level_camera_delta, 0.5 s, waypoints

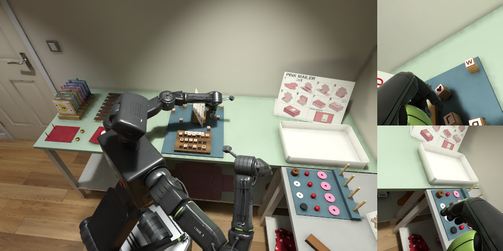R 244 816 492, 0 100 0, 78 0 62, 96, tips 15 -12 123, 21 106 124, 4 106 125, -13 107 122, -28 104 102. L 143 1036 1138, 0 100 0, 15 0 -99, 15, tips 15 -26 124, 16 -68 126, 7 -44 74, -10 -40 66, -21 -39 59. Base. Camera 1107, -2 72 70, 100 2 0

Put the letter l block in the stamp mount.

R500500500 L496520503500500500500t500500500i500500500m500500500r500500500l500500500 B500500500
